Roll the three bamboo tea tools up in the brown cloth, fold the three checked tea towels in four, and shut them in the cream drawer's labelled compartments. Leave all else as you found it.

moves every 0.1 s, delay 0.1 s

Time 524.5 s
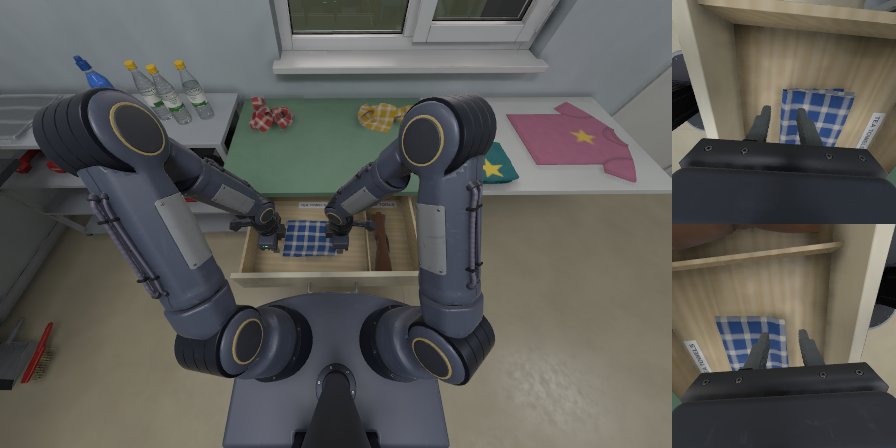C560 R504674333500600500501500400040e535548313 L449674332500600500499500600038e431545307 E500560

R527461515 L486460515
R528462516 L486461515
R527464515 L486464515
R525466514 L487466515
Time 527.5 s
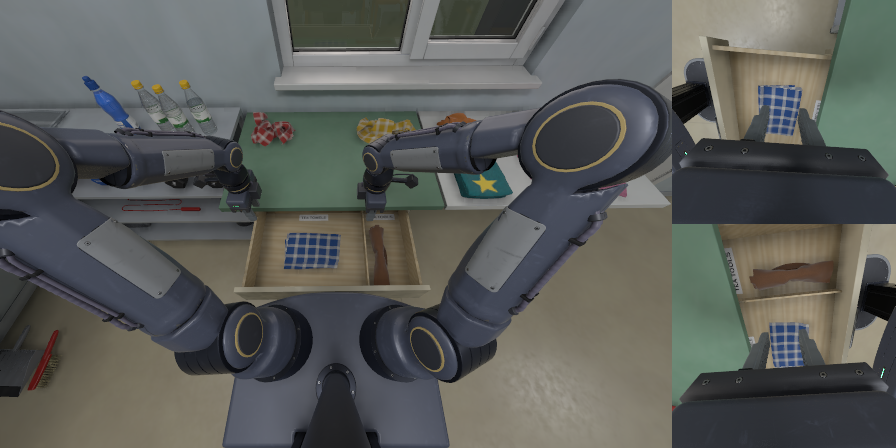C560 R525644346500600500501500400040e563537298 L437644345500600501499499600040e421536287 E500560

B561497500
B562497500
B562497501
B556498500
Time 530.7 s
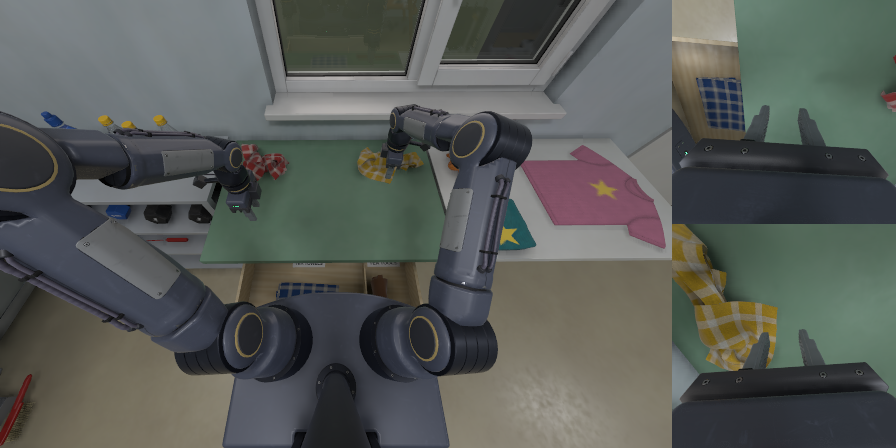C560 R549659401500600506485506401040e564565328 L437644345500600500499500600040e421536285 E500560

R506503513
R503501506
R501500501501500500500
R500499499
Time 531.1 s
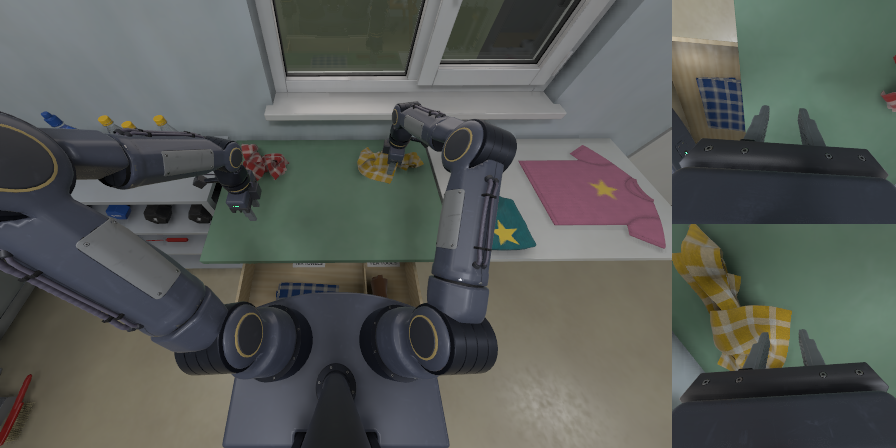C560 R551660406500600506483506402040e564571331 L437644345500600500499500600040e421536285 E500560

hold
R500500499
R502503501499503500500
R503507503498506500500
R505512505498508500500
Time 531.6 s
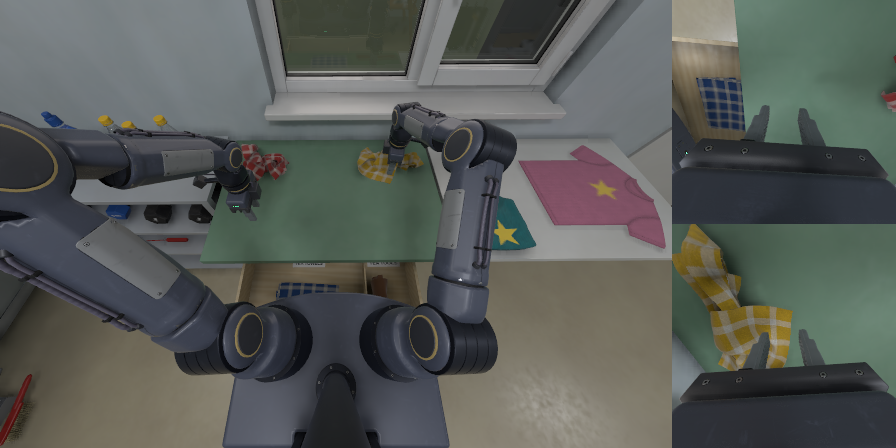C560 R551661407500600506482506402040e563572332 L437644345500600500499500600040e421536285 E500560

R506515506498510500500
R507517506497511500500
R506517506497510501500
R505516505498508501500
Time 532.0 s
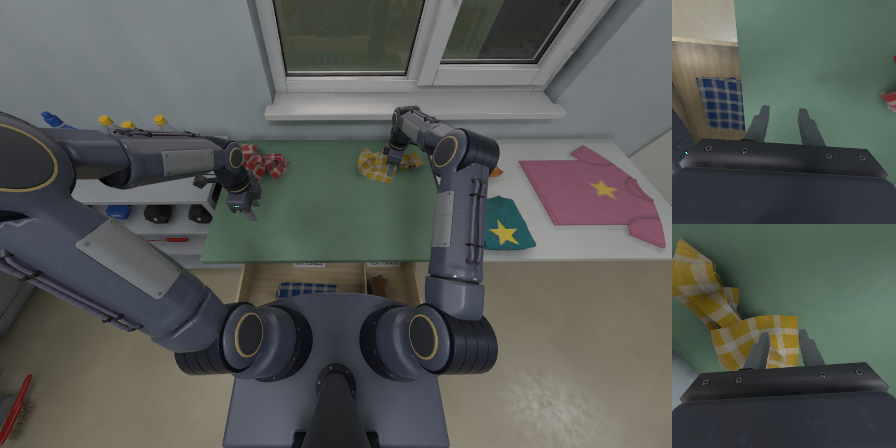C560 R553667410501600502468502405040e562580335 L437644345500600500499500600040e421536285 E500560

R504513503499505500500
R502511501
R500511500500501500500
R500510499
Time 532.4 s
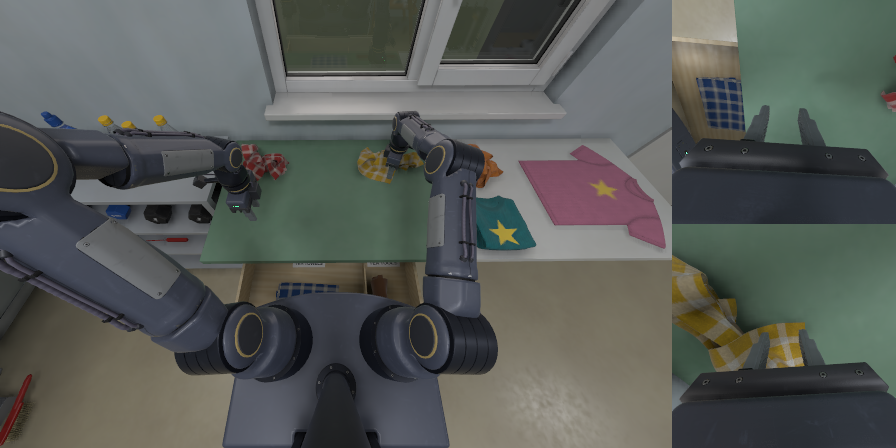C560 R555674411500600500460500408040e561587338 L437644345500600500499500600040e421536285 E500560

R500509499
R500507499
R500506499
R500504499
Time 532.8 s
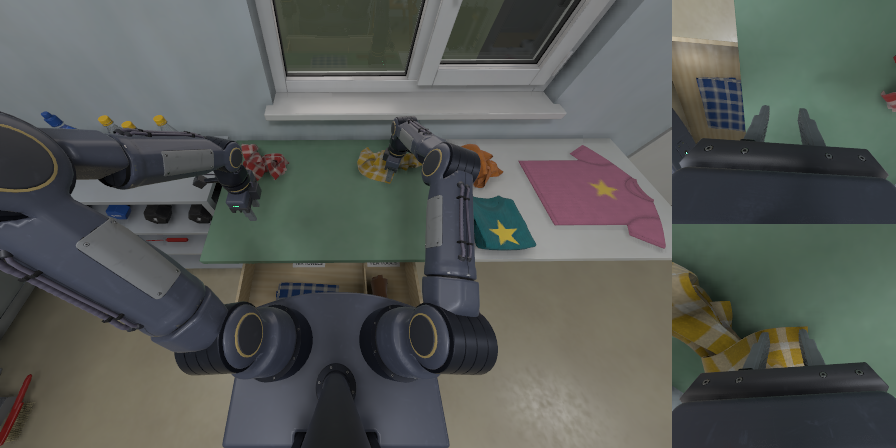C560 R555678411500600500460500408040e561590339 L437644345500600500499500600040e421536285 E500560

hold
hold
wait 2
R501502498500500500494
hold
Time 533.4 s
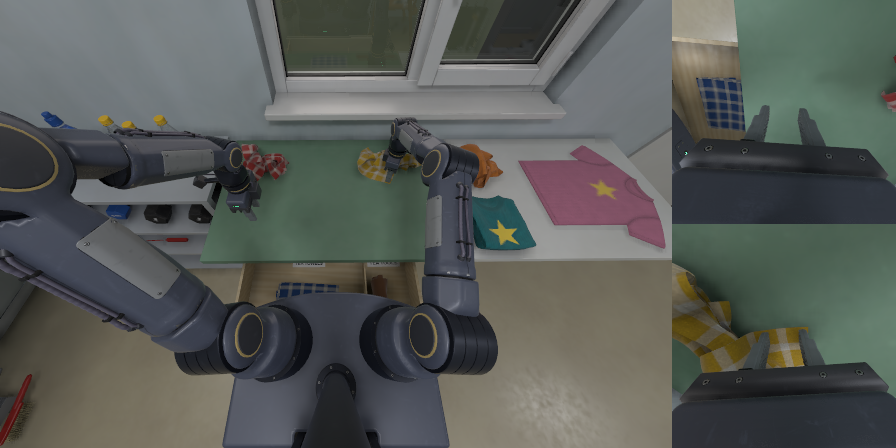C560 R555678412500600500460500408040e561590339 L437644345500600500499500600040e421536286 E500560

hold
R500502498500500500490
hold
R500502499500500500509
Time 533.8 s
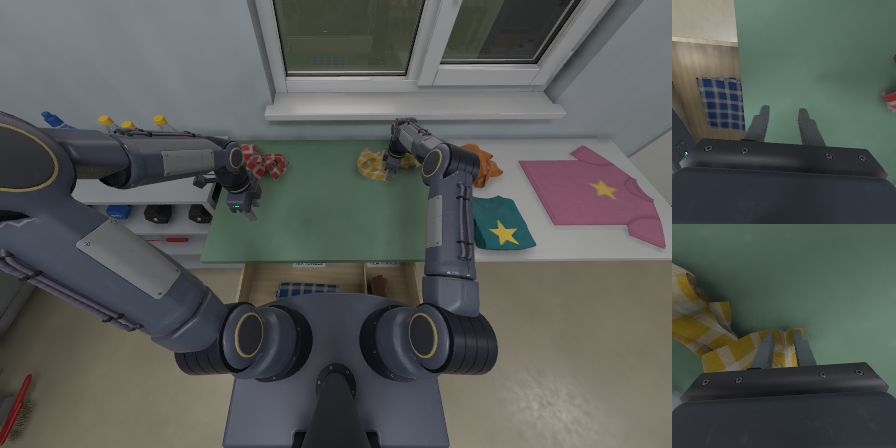C560 R555678412500600500460500408026e561590339 L437644345500600500499500600040e421536286 E500560

hold
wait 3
R500502498500500500495
hold
hold
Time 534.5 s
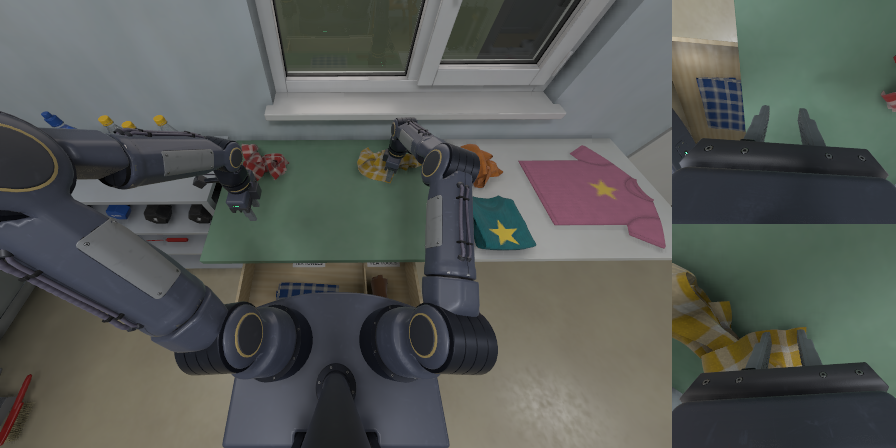C560 R555678412500600501460500408035e561590339 L437644345500600500499500600040e421536286 E500560

hold
hold
hold
R500502498500500500497
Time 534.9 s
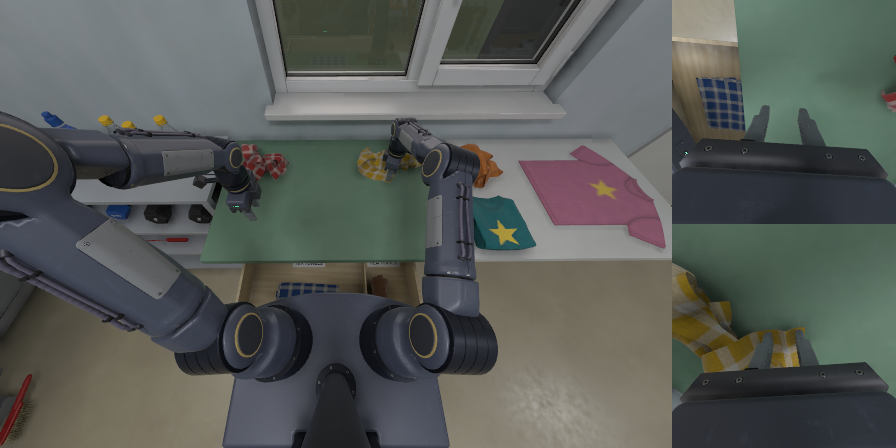C560 R555678412500600500460500408030e561590339 L437644345500600500499500600040e421536286 E500560

hold
hold
hold
R500502498500500500495
hold
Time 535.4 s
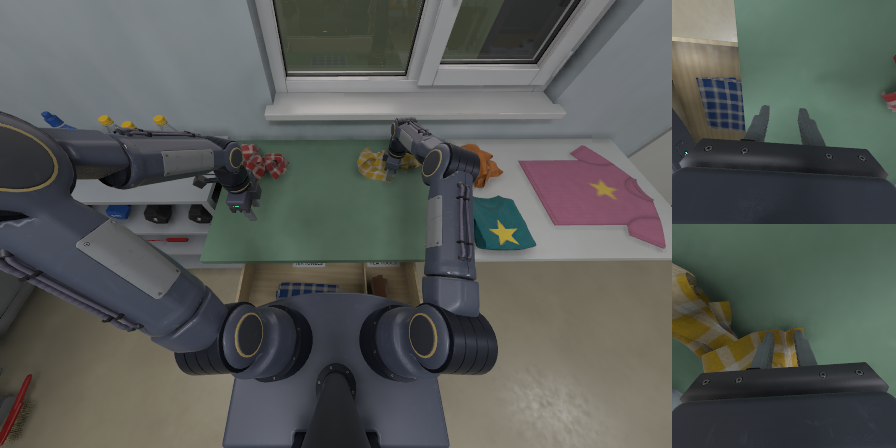C560 R555678412500600501460500409023e561590339 L437644345500600500499500600040e421536286 E500560

hold
hold
R501502499499500500496
hold
R500502498
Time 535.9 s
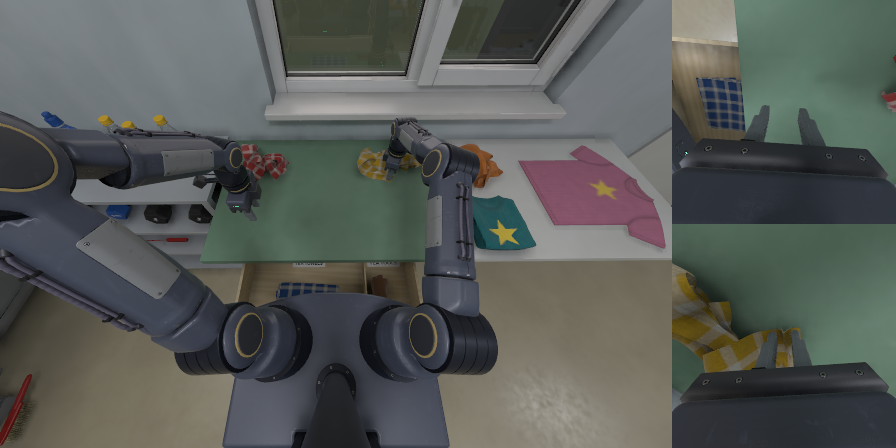C560 R555678412500600500460500409019e561590339 L437644345500600500499500600040e421536286 E500560

hold
R500502498500500500496
hold
hold
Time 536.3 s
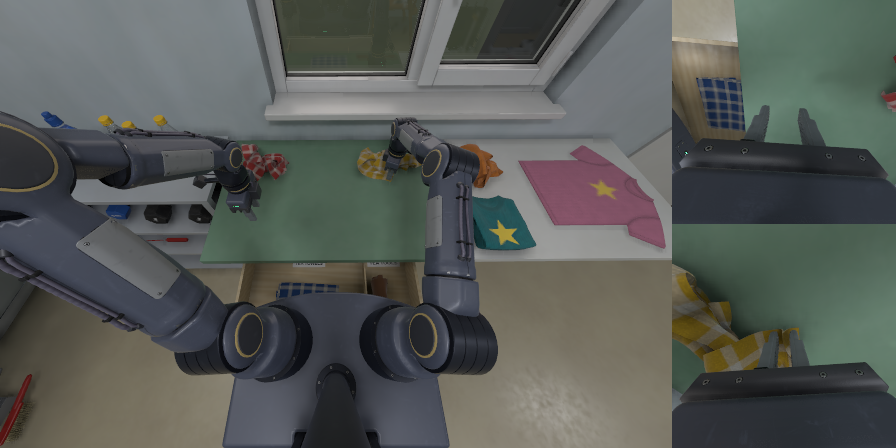C560 R555678412500600500459500409015e561590339 L437644345500600500499500600040e421536286 E500560

hold
R500502498500499500496
hold
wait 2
R500502498500500500497
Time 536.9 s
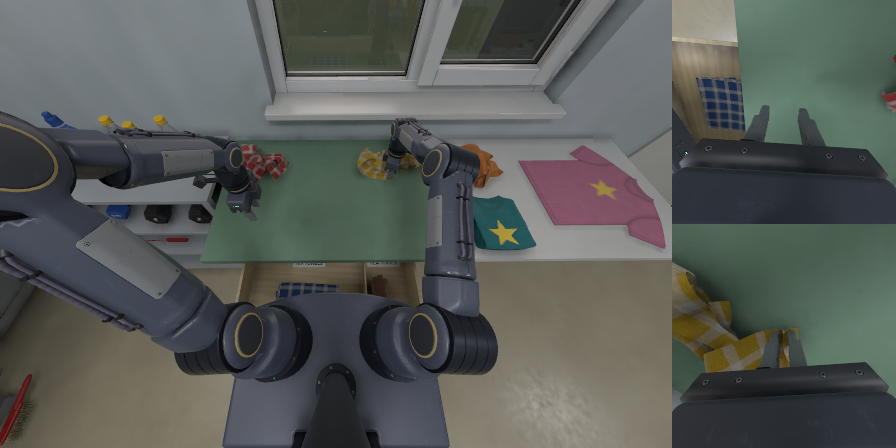C560 R555678412500600500460500408011e561590339 L437644345500600500499500600040e421536286 E500560

hold
hold
hold
R500502499500500500497
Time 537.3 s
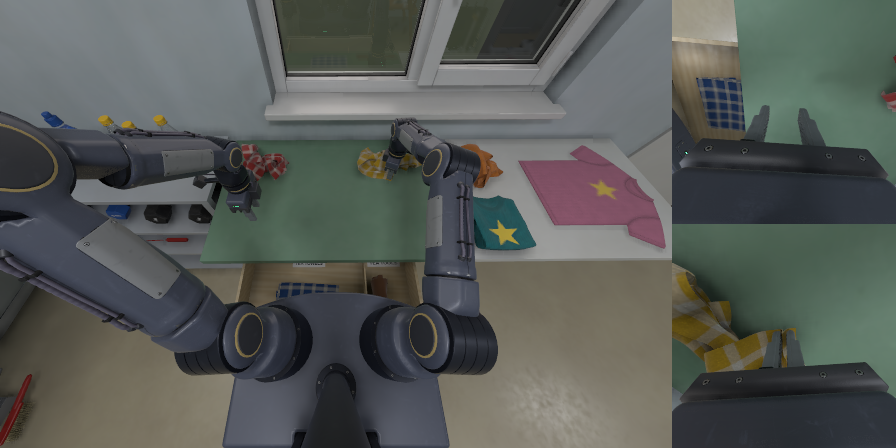C560 R555678412500600501460500408007e561590339 L437644345500600500499500600040e421536286 E500560

hold
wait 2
R501502498500500500497
hold
hold
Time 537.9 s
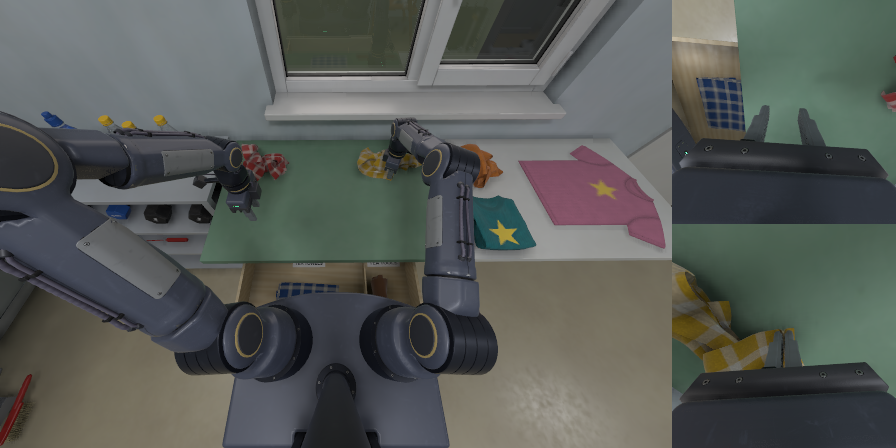C560 R555678412500600501460501408002e561590339 L437644345500600500499500600040e421536286 E500560

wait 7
R500498498
R500494496
R500488496501499500500
R499483496502499500500
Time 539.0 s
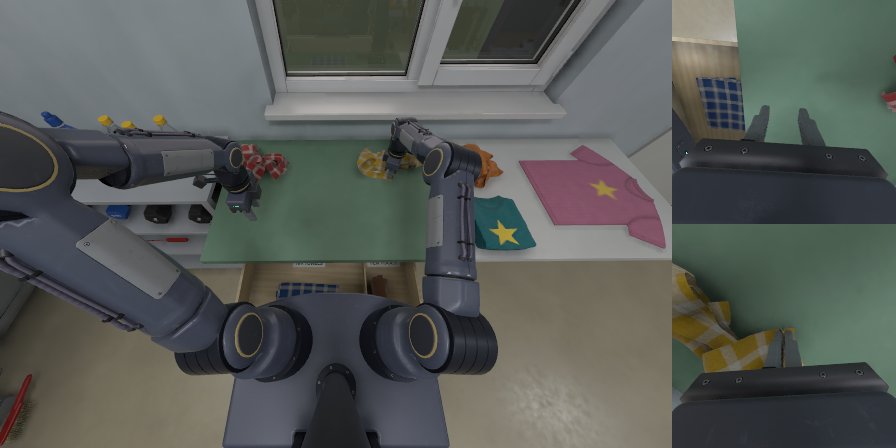C560 R555678411500600500460500408002e562588338 L437644345500600500499500600040e421536285 E500560

R499480494503498500500
R499479494503498500500
R498477493502498500500
R497477493502498500500
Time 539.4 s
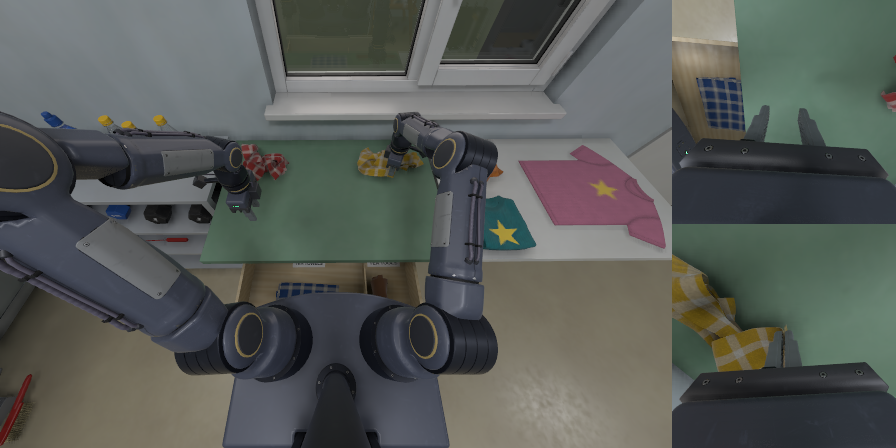C560 R555670409500600505462504407002e563579335 L437644345500600500499500600040e421536285 E500560

R496473491503497500500
R494470489503497501500
R492466488504496502500
R491463486504495502500
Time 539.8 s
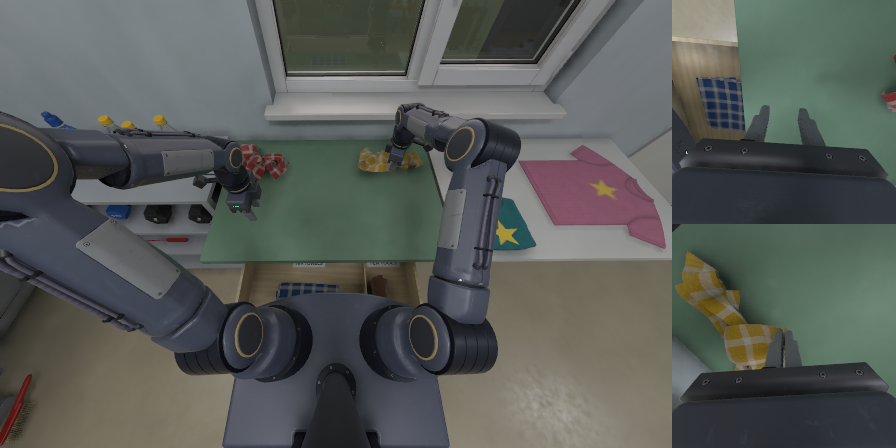C560 R553659406499600509466508406002e564568330 L437644345500600500499500600040e421536285 E500560

R489461484504495502500
R488461484504495503500
R487459484504495503500
R487460484504495503500
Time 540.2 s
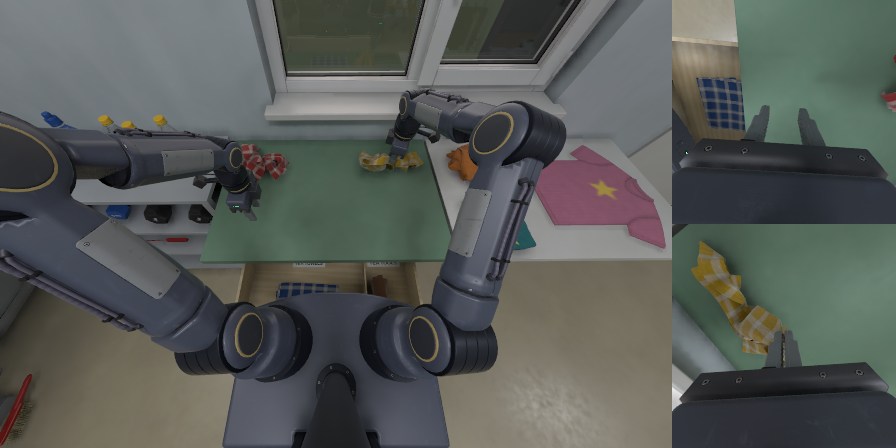C560 R548642400495599515473513405002e567555320 L437644345500600500499500600040e421536285 E500560

R487460484504495502500
R488462485504495502500
R487462485504494502500
R487463485503494502500
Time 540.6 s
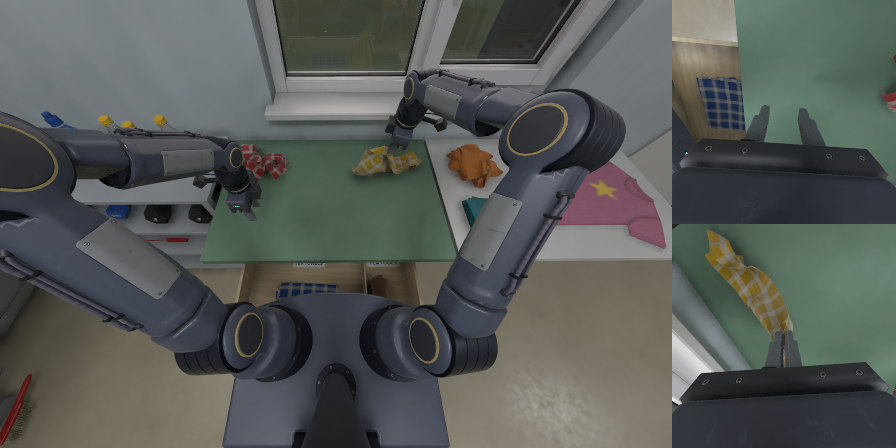C560 R542625393490597521479518404002e569545309 L437644345500600500499500600040e421536286 E500560

R486462485503495502500
R485461485503495503500
R484461484503494503500
R484461484504494502500
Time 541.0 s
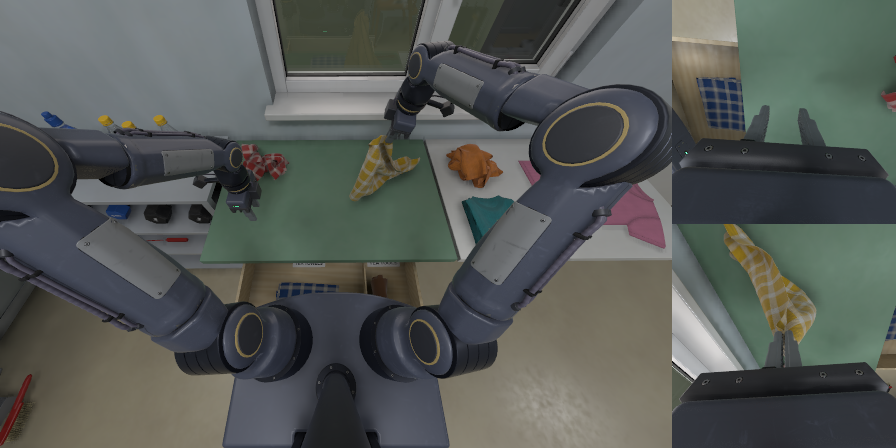C560 R536609387485596524486522404002e570539299 L437644345500600500499500600040e421536286 E500560

R484462485504495502500
R484464486503495502500
R486465487503495502500
R486467487503495503500
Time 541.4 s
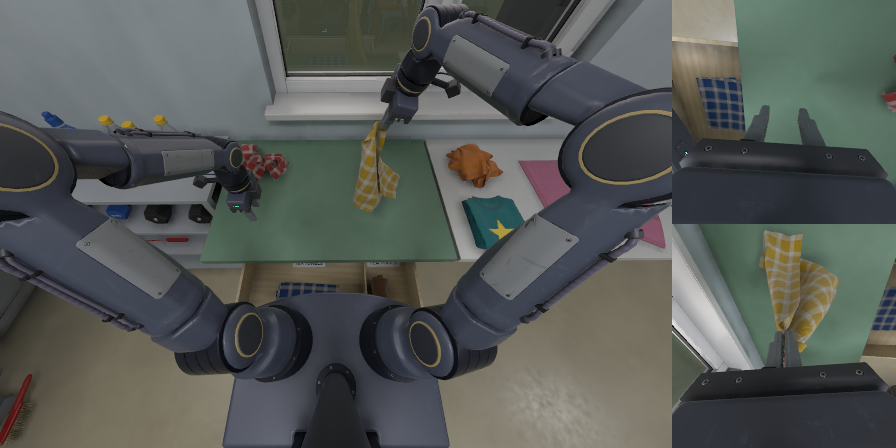C560 R530593381480594528493527404002e571535292 L437644345500600500499500600040e421536286 E500560

R488470488502497503500
R489473489502497502500
R488473490502497502500
R489473489502498502500
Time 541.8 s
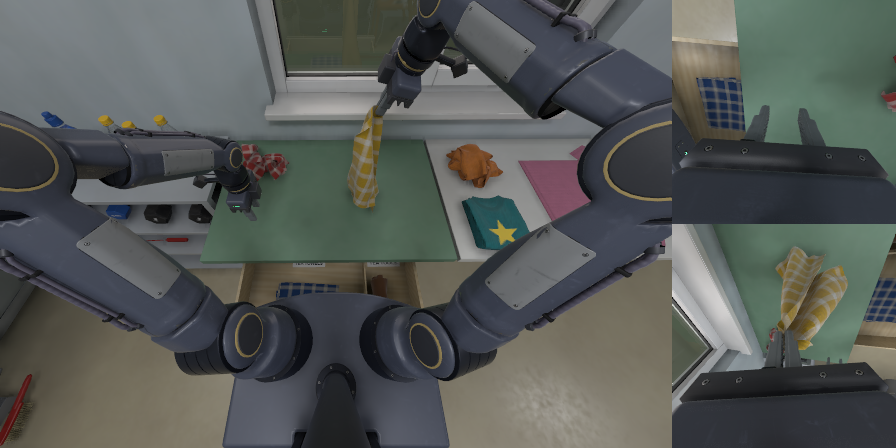C560 R524580376475592530498530405002e571534287 L437644345500600500499500600040e421536286 E500560

R490474490502498503500
R490477491502498502500
R492480492502498502500
R493484493
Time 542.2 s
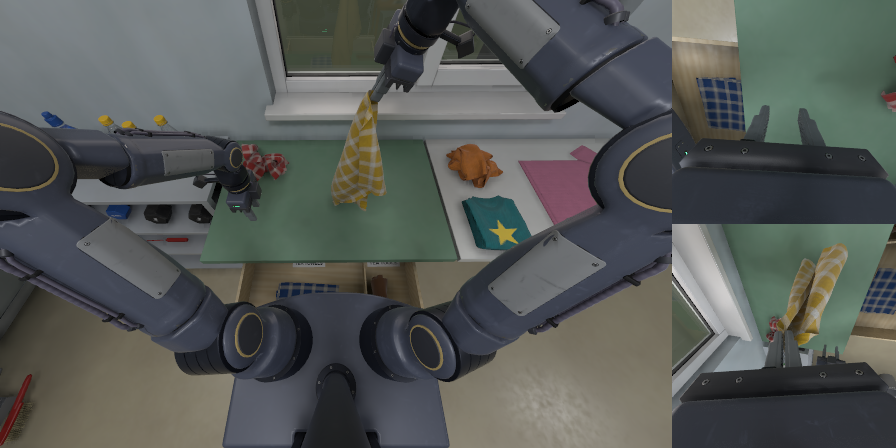C560 R519569372471590532499533406002e570533285 L437644345500600500499500600040e421536286 E500560

R496489495501499501500
R498494498
hold
R500499499
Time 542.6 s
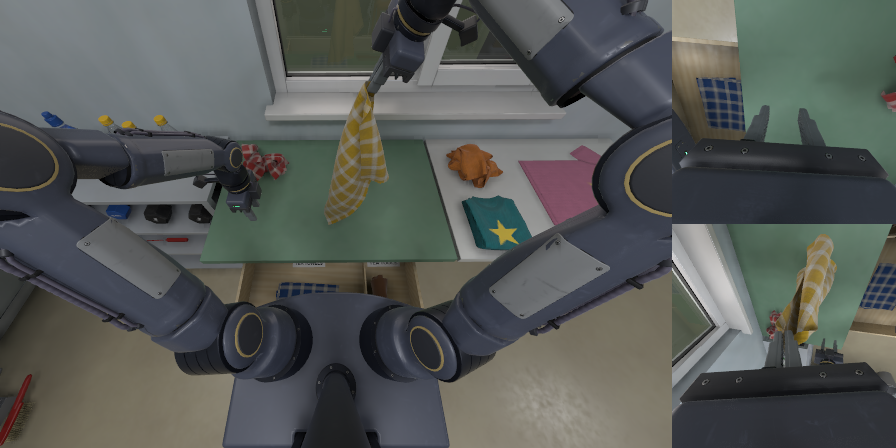C560 R517564370469589533500534406002e570532284 L437644345500600500499500600040e421536286 E500560

hold
hold
hold
hold
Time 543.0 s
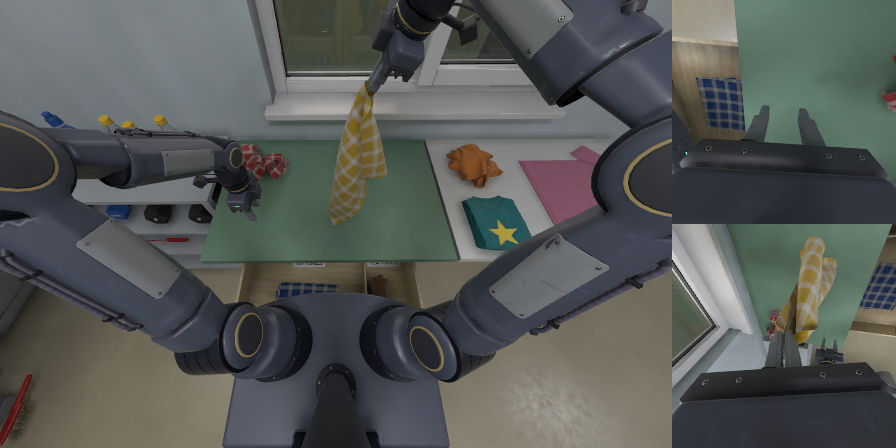C560 R517564370469589533500534406002e570532284 L437644345500600500499500600040e421536286 E500560

hold
hold
hold
hold
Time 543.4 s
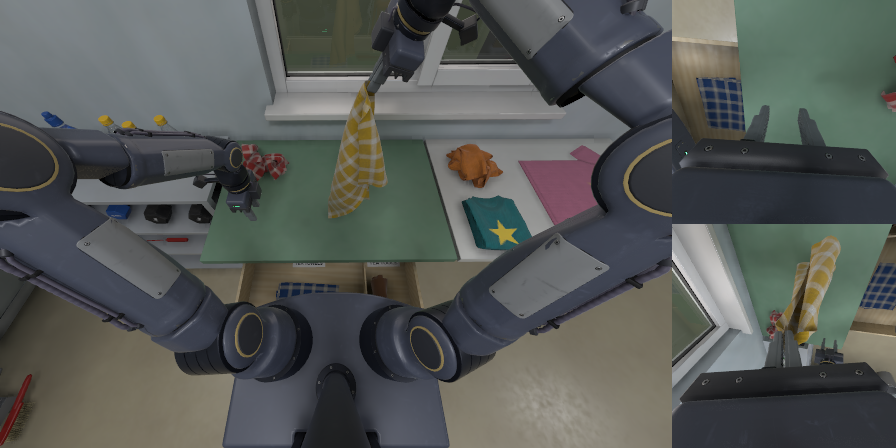C560 R517564370469589533500534406002e570532284 L437644345500600500499500600040e421536286 E500560

hold
hold
hold
hold
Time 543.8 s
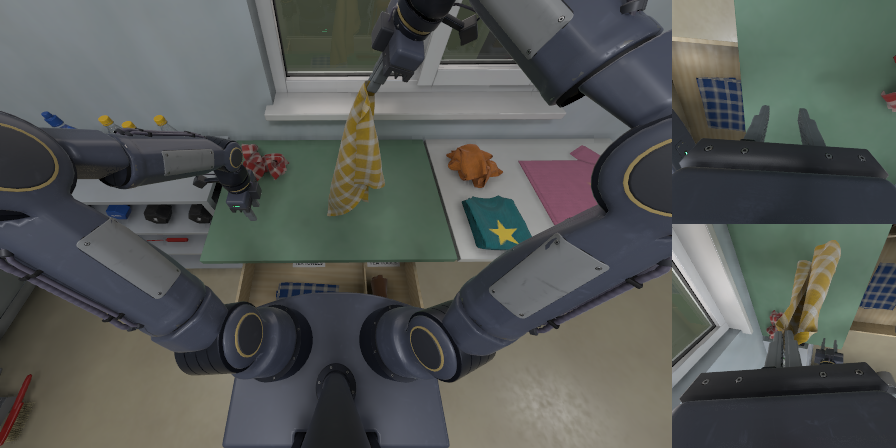C560 R517564370469589533500534406002e570532284 L437644345500600500499500600040e421536286 E500560

hold
hold
hold
hold
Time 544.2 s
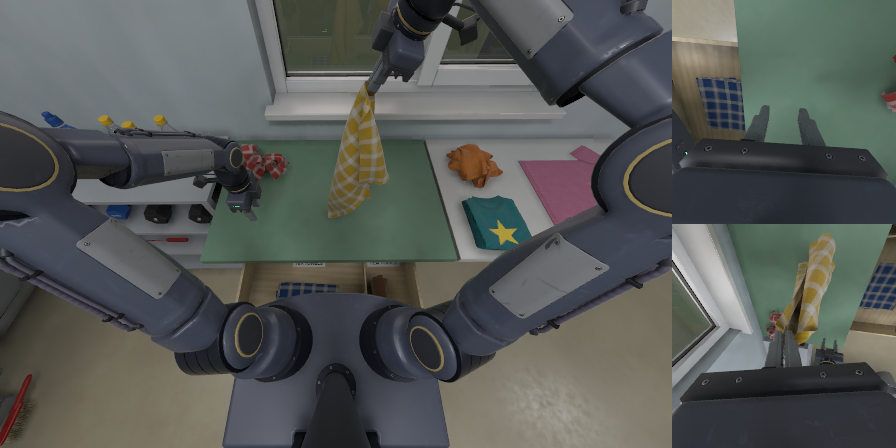C560 R517564370469589533500534406002e570532284 L437644345500600500499500600040e421536286 E500560

hold
hold
hold
hold
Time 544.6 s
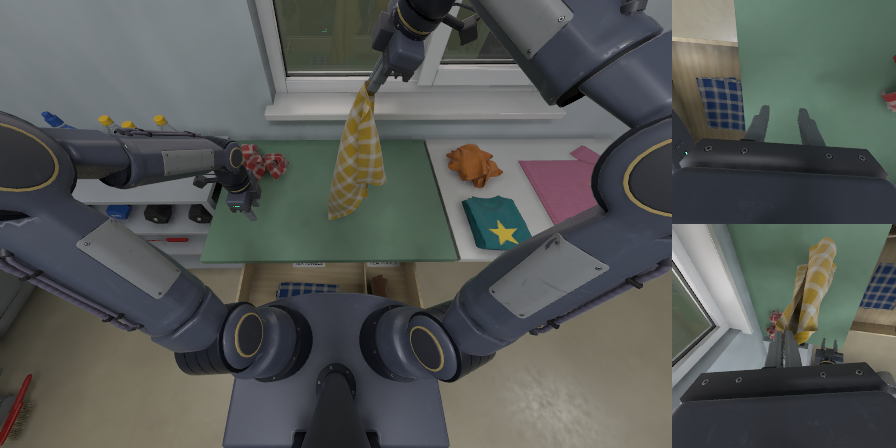C560 R517564370469589533500534406002e570532284 L437644345500600500499500600040e421536286 E500560

hold
hold
hold
hold
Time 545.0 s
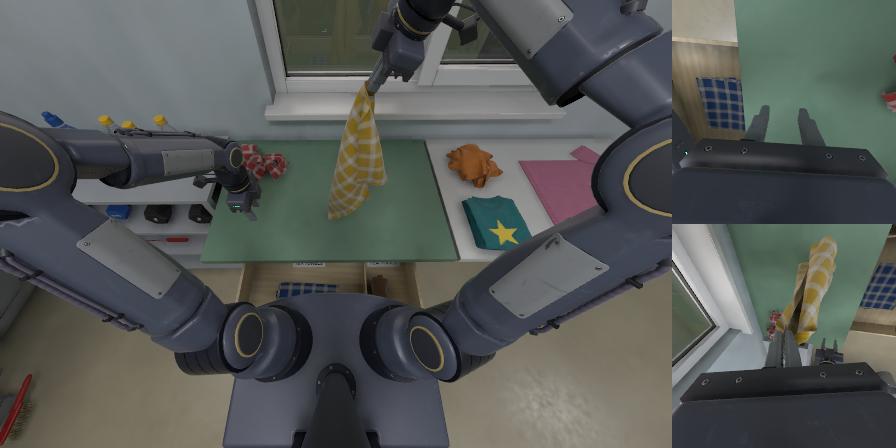C560 R517564370469589533500534406002e570532284 L437644345500600500499500600040e421536286 E500560

hold
hold
hold
hold
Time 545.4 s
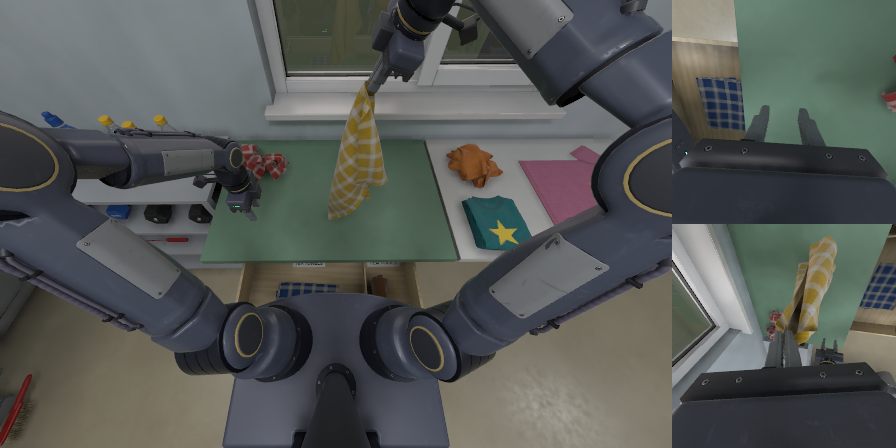C560 R517564370469589533500534406002e570532284 L437644345500600500499500600040e421536286 E500560

hold
hold
hold
L503498499500500497500
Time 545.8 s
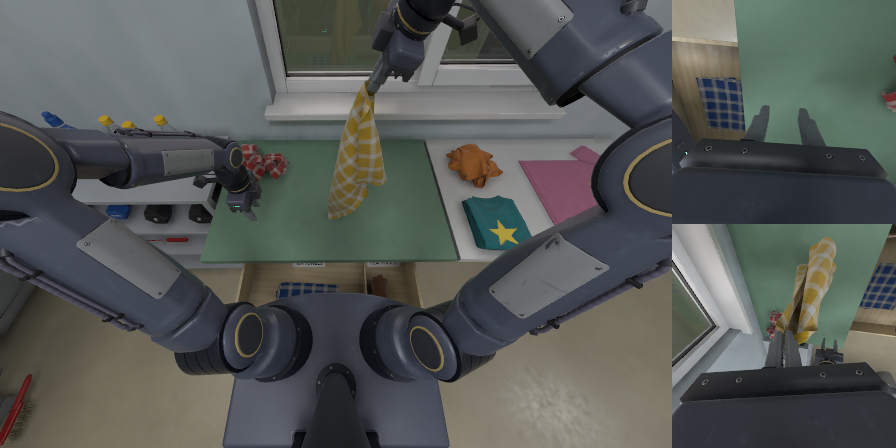C560 R517564370469589533500534406002e570532284 L437644345500600500499500600040e421536286 E500560

L505497500500500493500
L507496501500500490500
L510495501500500488500
L512494501500500486500
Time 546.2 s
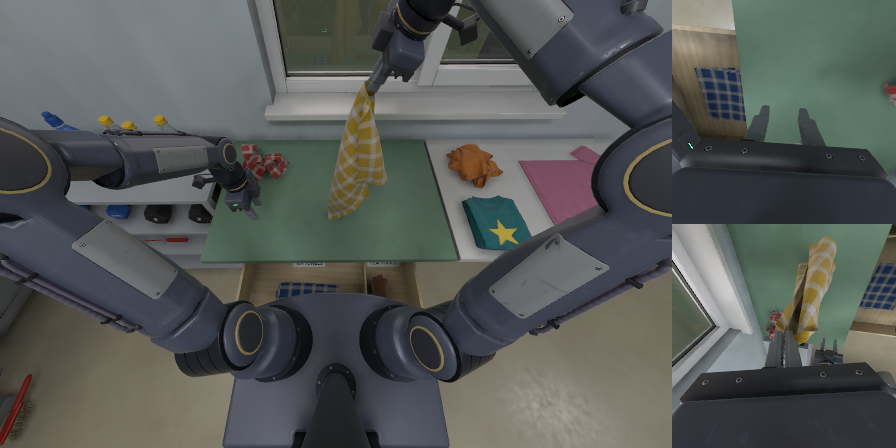C560 R517564370469589533500534406002e570532284 L440643345512599500499500600040e419536285 E500560

L513494501500501485500
L513494502500501484500
L514493502500500483496
L515494502500500483500
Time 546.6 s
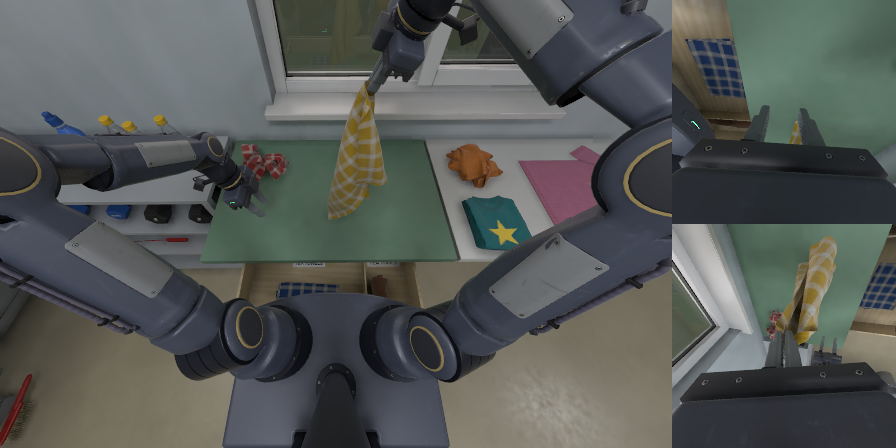C560 R517564370469589533500534406002e570532284 L445641346534594500500500600040e415538284 E500560

L516494503500500484500
L517495503500500484500
L519495503500500484500
L522495505500500483500
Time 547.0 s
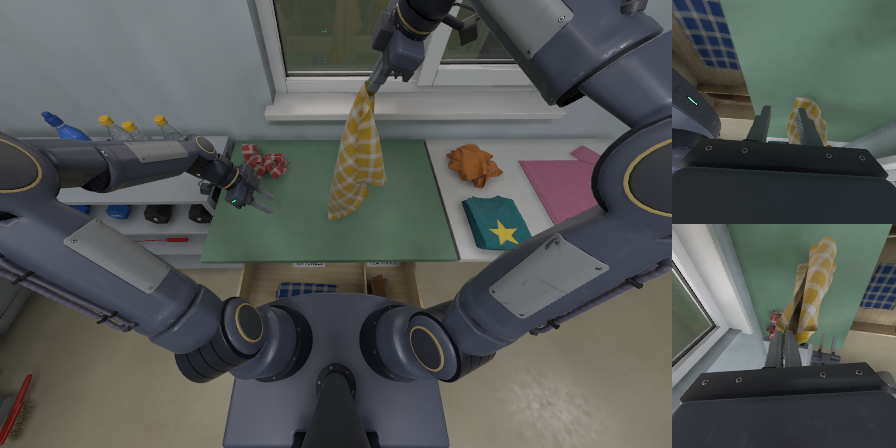C560 R517564370469589533500534406002e570532284 L452638348556583500500500600036e411541286 E500560

L525495506500500483494
L527495506500500482500
L527495506500500482500
L527495507500499482500
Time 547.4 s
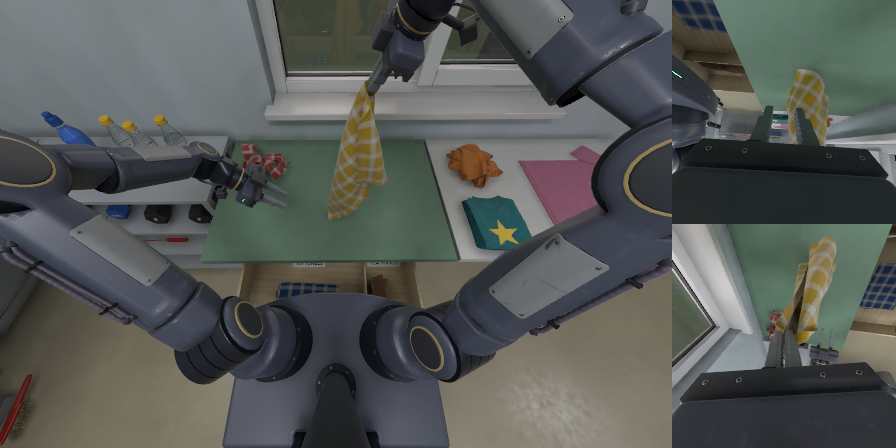C560 R517564370469589533500534406002e570532284 L463637351575566500500500600030e406546291 E500560

L526495507501499483500
L525495507501500485500
L523496506500500486500
L520496505500500488500
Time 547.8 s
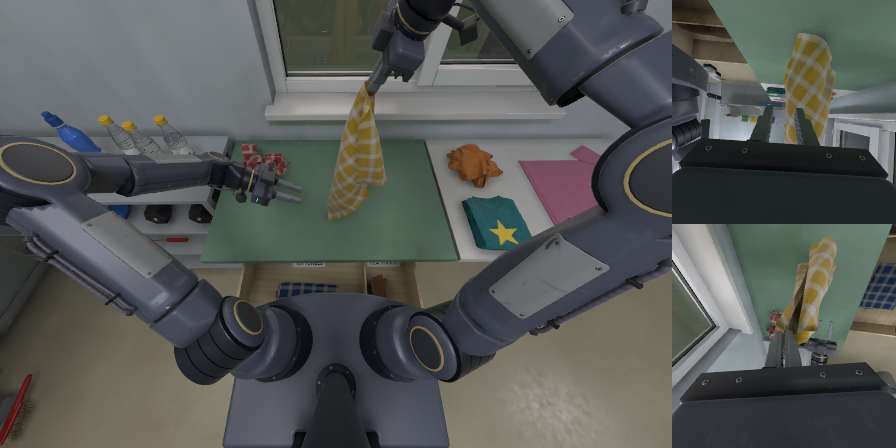C560 R517564370469589533500534406002e570532284 L474635355589546500500500600030e401555298 E500560

L515497503500500491500
L510498502500500494500
L506499501
L502499500500500499500
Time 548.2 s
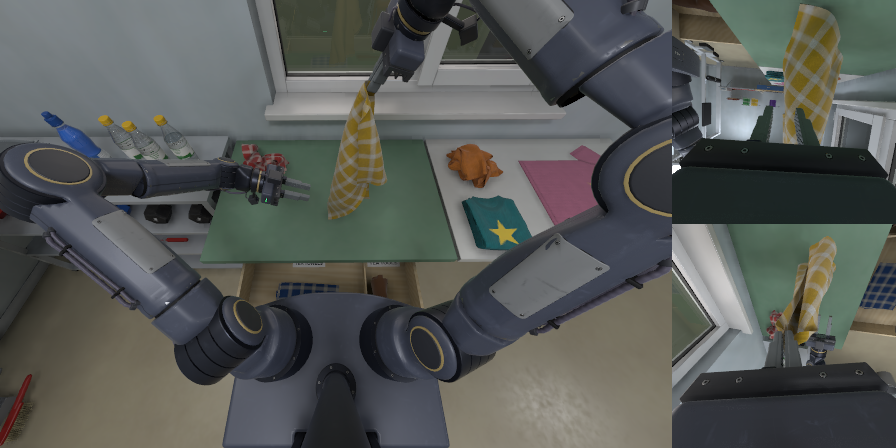C560 R517564370469589533500534406002e570532284 L480634356594535500500500600030e398562303 E500560

hold
hold
R500503498 L499501497
R500506498 L497502495500500502500
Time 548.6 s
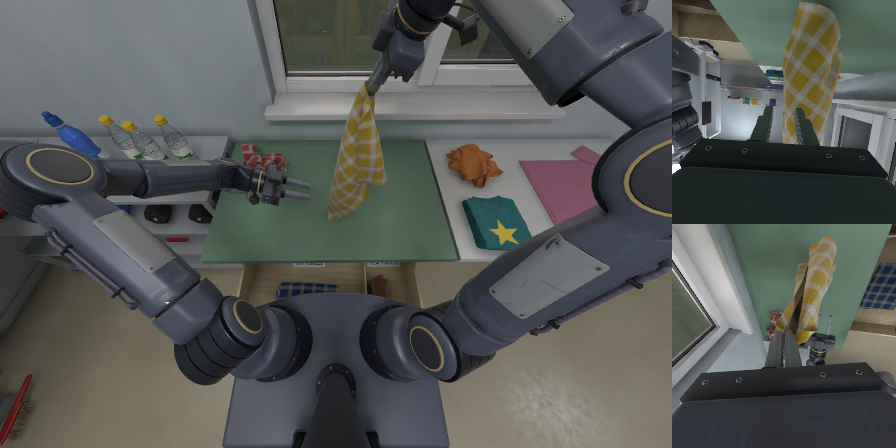C560 R517564370469589533500534406002e570532284 L480634356594534500500500600030e398562303 E500560

R501509498499500499500 L496502493500500503500
R501512498499500498500 L495503492500500504500
R501514498499501498500 L494504491500500504500
R501515497499501498500 L494504490500500504500
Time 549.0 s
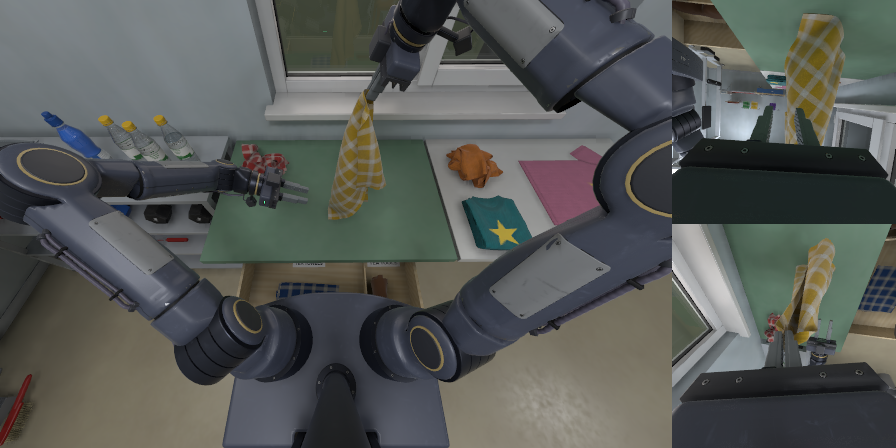C560 R517569370471590532501533406002e570532284 L478635354592539500500500600030e398560302 E500560

R501514496499500498500 L495504489501500505500
R500514496498500498500 L495505489501500505500
R500514494498501498500 L496505489500500504500
R500513491498501497500 L498505490500500504500
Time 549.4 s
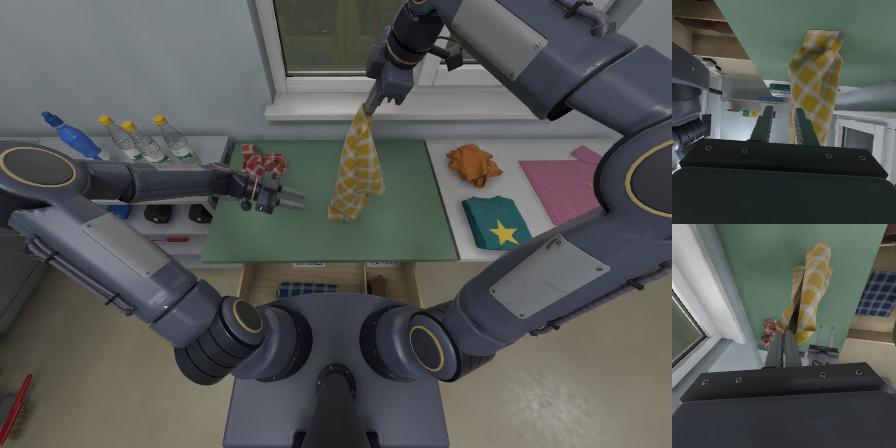C560 R517575369474592530501531405002e570532284 L475638349590545501499500600030e398557298 E500560

R500513487497501497500 L500506489500500504500
R499513484496501497500 L501506489500500504500
R499513481496500497500 L502507489500500503500
R498512479496500497500 L503507488500500503500
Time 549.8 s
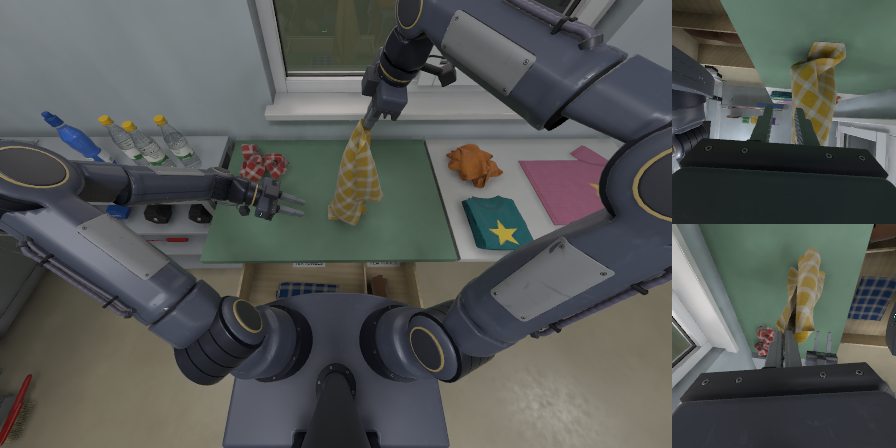C560 R517582364479594525500526403002e570532282 L475640345587550501499500600030e399555296 E500560

R498511479496501497500 L505508487500500504500
R499510479496501497500 L505508487500500504500
R499509480497500498500 L506509488500500503500
R498507480497500498500 L506509488500500503500
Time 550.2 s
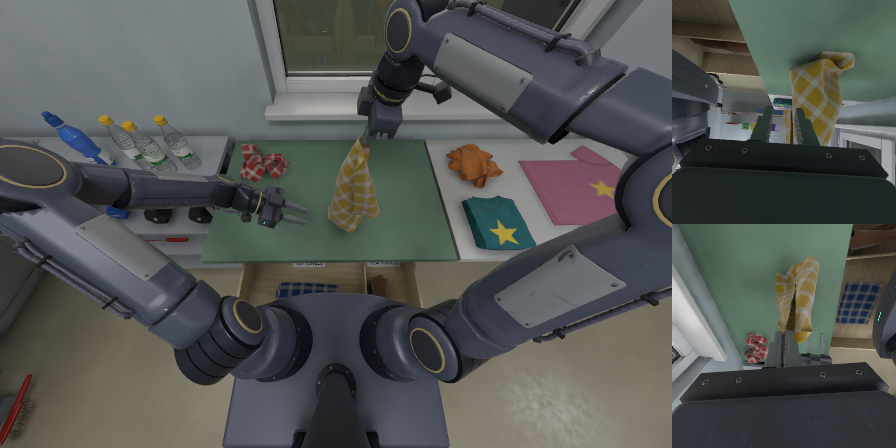C560 R516586355483596521500521402002e571531279 L477644340584554501499500600030e400554296 E500560

R498506478497500498500 L506509487500500504500
R498506477496500498500 L506508487500500504500
R498506477496500498500 L506508488500500503500
R498506477497500498500 L506508489500500503500
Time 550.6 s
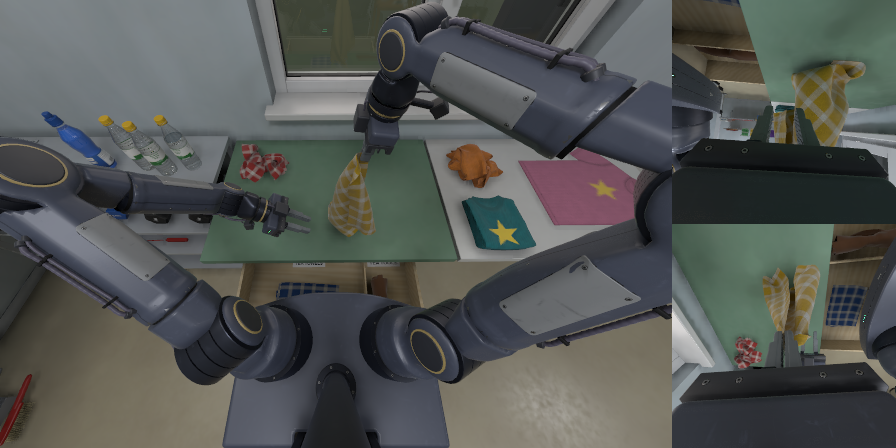C560 R515590346486598516501516401002e572530276 L479648335581558501499500600030e400554296 E500560

R498504478497500498500 L505507490
R498504480 L505505491500500502500
R498504483498500499500 L504505493500500502500
R499502486498500499500 L504504494
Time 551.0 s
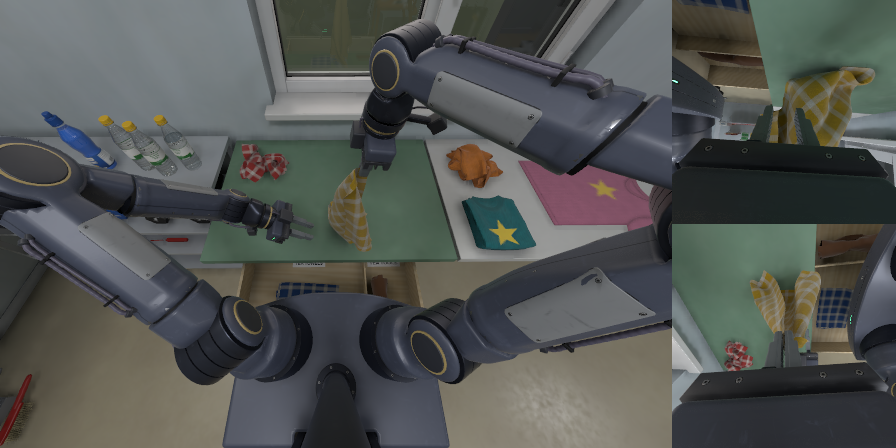C560 R514592337489599513501513401002e573530272 L482651331579561501499500600030e401554297 E500560

R499501491498500499500 L502502496
R500500495 L501501498500500501500
R500500497
hold
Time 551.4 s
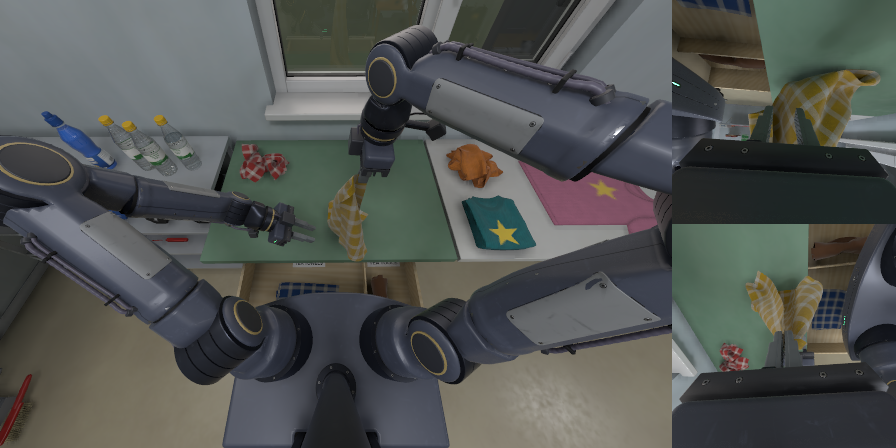C560 R514593334490599511501511401002e573530271 L482653330579562501499500600030e401555298 E500560

hold
hold
hold
hold
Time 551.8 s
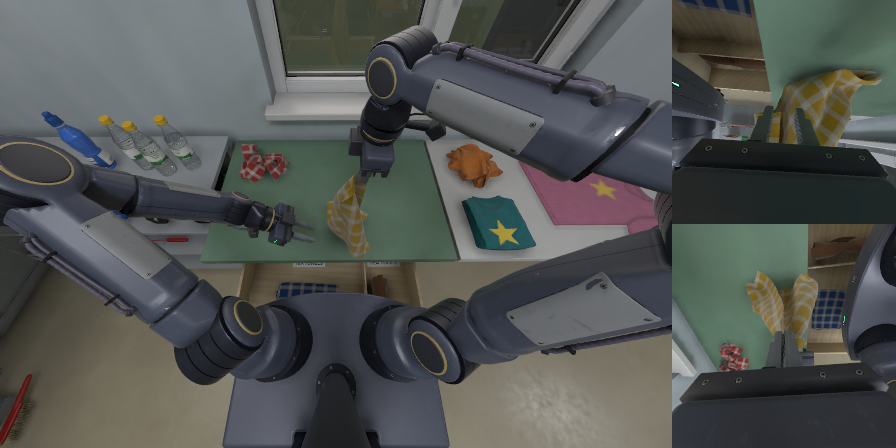C560 R514593334490599511501511401002e573530271 L482653330579562501499500600030e401554298 E500560

hold
hold
hold
hold
